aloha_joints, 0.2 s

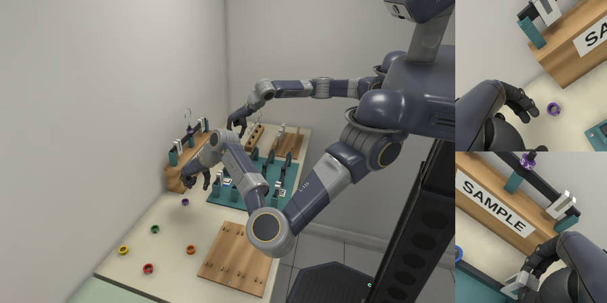R joints 26 76 -80 84 48 -72 46, 594 -59 151, -1 0 -100, 98 20 -1, 13, tips 15 34 124, 24 61 125, 6 61 125, -10 42 56, -22 42 52. L joints 56 61 -77 96 37 -77 45, 560 270 115, 0 -2 -100, -98 -20 0, 38, tips 15 -20 124, 24 -73 126, 6 -73 125, -10 -40 66, -22 -39 60. Torso joints 590. Base. Camera 66 819 698, 47 -71 -52, -84 -53 -3
[0.975, 1.072, -1.351, 1.675, 0.638, -1.337, 0.788, 0.40, 0.015, -0.020, 0.124, 0.024, -0.073, 0.126, 0.006, -0.073, 0.125, -0.010, -0.040, 0.066, -0.022, -0.039, 0.060, 0.447, 1.322, -1.394, 1.461, 0.846, -1.255, 0.809, 0.13, 0.015, 0.034, 0.124, 0.024, 0.061, 0.125, 0.006, 0.061, 0.125, -0.010, 0.042, 0.056, -0.022, 0.042, 0.052, 0.590, 0.000, 0.000, 0.000]

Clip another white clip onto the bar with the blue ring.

[1.095, 1.075, -1.349, 1.641, 0.704, -1.267, 0.655, 0.40, 0.015, -0.020, 0.124, 0.024, -0.073, 0.126, 0.006, -0.073, 0.125, -0.010, -0.040, 0.065, -0.021, -0.039, 0.060, 0.443, 1.317, -1.398, 1.456, 0.838, -1.246, 0.813, 0.00, 0.017, 0.052, 0.117, 0.022, 0.051, 0.122, 0.006, 0.053, 0.121, -0.010, 0.042, 0.056, -0.021, 0.042, 0.052, 0.589, 0.000, 0.000, 0.000]
